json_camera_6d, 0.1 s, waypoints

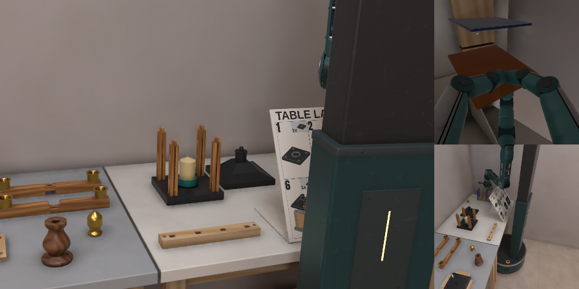R 404 -53 1557, 51 75 42, 86 -40 -32, 1, tips 0 -8 152, 6 3 152, -10 6 153. Base. Camera 1350, 5 -95 -31
{"arm": {"position": [0.404, -0.053, 1.557], "rotation": [0.076, -0.523, 0.849, 0.857, -0.401, -0.323], "gripper": 0.001, "thumb": [0.000, -0.008, 0.152], "index": [0.006, 0.003, 0.152], "middle": [-0.010, 0.006, 0.153]}, "base": [0.000, 0.000, 0.000]}

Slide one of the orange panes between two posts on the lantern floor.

{"arm": {"position": [0.332, -0.069, 1.532], "rotation": [0.077, -0.522, 0.849, 0.854, -0.405, -0.326], "gripper": 0.000, "thumb": [0.000, 0.000, 0.147], "index": [-0.005, -0.003, 0.145], "middle": [0.005, -0.003, 0.145]}, "base": [0.000, 0.000, 0.000]}
